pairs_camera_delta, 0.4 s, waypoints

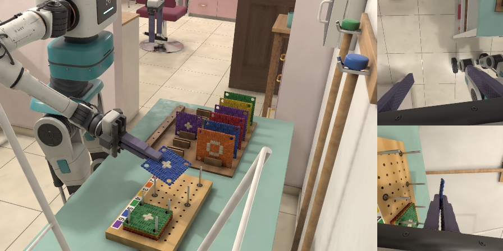R -86 87 1118, 85 44 -29, 14 -71 -69, 5. L -149 -408 1885, -6 88 48, -17 46 -87, 128. Base. Camera 775, 6 -88 -48

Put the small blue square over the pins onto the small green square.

R: position x=-35 y=+66 z=-50 rotation rx=-10.9 ry=-6.5 rz=-9.2 grip=-5 | L: position x=+0 y=+0 z=+0 | base forward=+0 left=+0 turn_left=+0.0
